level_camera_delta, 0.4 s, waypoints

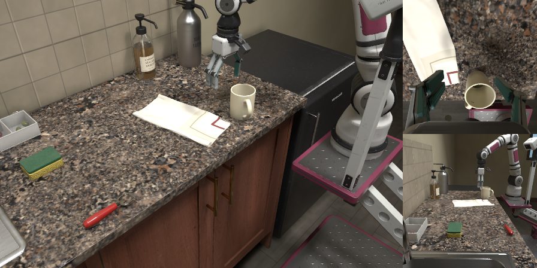R 71 548 1019, -2 100 1, 73 1 68, 102. Camera 669, 0 60 80, 100 1 0

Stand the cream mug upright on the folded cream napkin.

R554501478500506499510
